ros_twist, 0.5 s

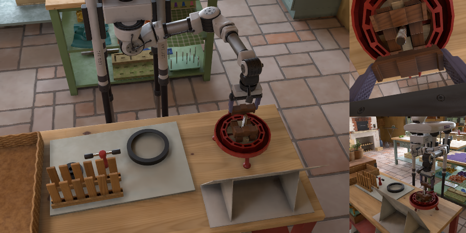R 599 426 210, -1 -1 -100, 1 -100 1, 99. Base. Camera 1698 -50 1439, -66 11 -74, 16 99 0

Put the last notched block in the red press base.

twist: {linear: {x: -0.002, y: 0.004, z: -0.084}, angular: {x: 0.00, y: 0.00, z: -0.01}}
gripper: {position: 0.089}
cmd_vel: {linear: {x: 0.000, y: 0.000}, angular: {z: 0.000}}
